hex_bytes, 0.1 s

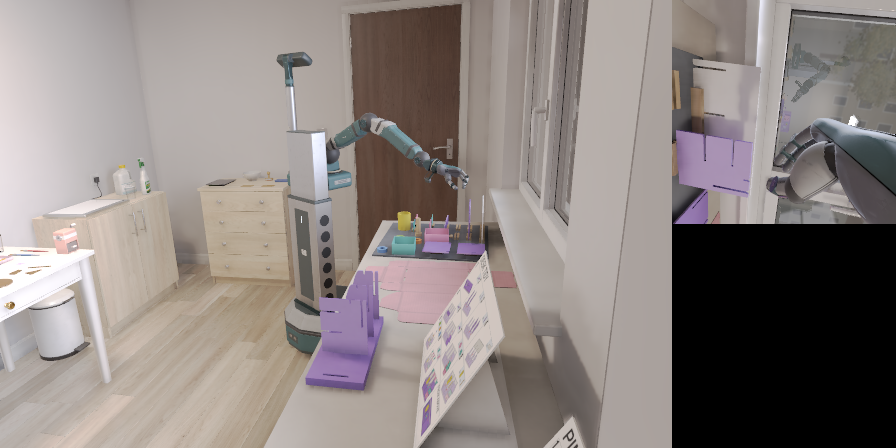R 525 438 2027, 12 56 -82, 98 -20 0, 18, tips 15 30 124, 21 63 125, 4 64 126. Base. Camera 669, -1 28 96, 100 5 0

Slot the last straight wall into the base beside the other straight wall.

7FB81683D7FE7ED7FACE5800800800800800800800800800800800800
